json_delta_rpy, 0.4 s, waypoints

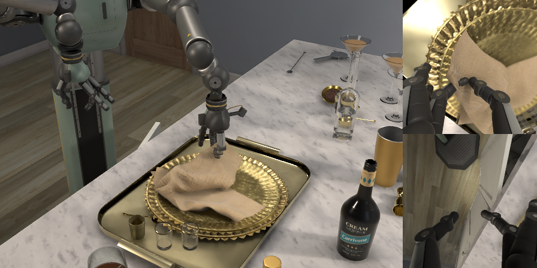R 417 -132 173, 0 -1 -100, 58 82 -1, 42, tips 0 -31 145, 23 103 129, 0 29 147, -23 99 132. L 736 188 83, 7 -1 -100, 99 -14 8, 0, tips 0 7 144, 23 -79 145, 0 -9 147, -23 -80 144. Camera 1801 -417 861, -77 40 -50, 46 89 0

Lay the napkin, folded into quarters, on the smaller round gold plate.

{"right": {"position": {"x": 0.9, "y": -0.7, "z": -0.9}, "rotation": {"roll": -0.1, "pitch": 0.1, "yaw": 0.0}, "thumb": {"thumb_x": 0.0, "thumb_y": 0.0, "thumb_z": -0.1}, "index": {"index_x": 0.0, "index_y": -0.2, "index_z": 0.1}, "middle": {"middle_x": 0.0, "middle_y": 0.4, "middle_z": 0.2}, "ring": {"ring_x": 0.0, "ring_y": 4.0, "ring_z": -3.9}}, "left": {"position": {"x": 0.5, "y": -0.9, "z": -1.0}, "rotation": {"roll": 0.0, "pitch": 0.2, "yaw": 0.0}, "thumb": {"thumb_x": 0.0, "thumb_y": -18.0, "thumb_z": -9.0}, "index": {"index_x": 0.0, "index_y": 0.5, "index_z": 0.3}, "middle": {"middle_x": 0.0, "middle_y": 28.0, "middle_z": -16.0}, "ring": {"ring_x": 0.0, "ring_y": 2.3, "ring_z": 1.3}}}
